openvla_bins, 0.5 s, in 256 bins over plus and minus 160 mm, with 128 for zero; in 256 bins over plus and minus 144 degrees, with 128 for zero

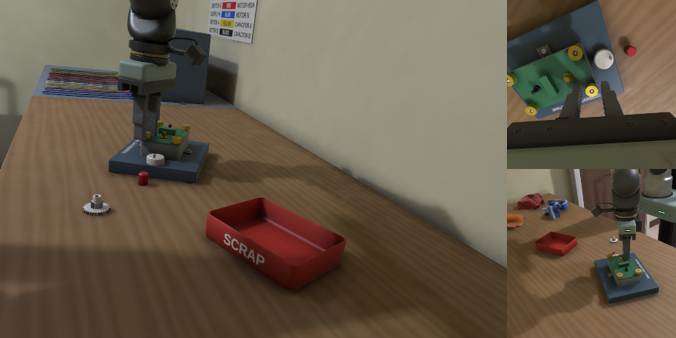R -191 -67 699, -14 94 32, -28 27 -92, 27. Camera 256, 14 -94 -32

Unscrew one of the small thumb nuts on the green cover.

128 128 128 120 181 146 63
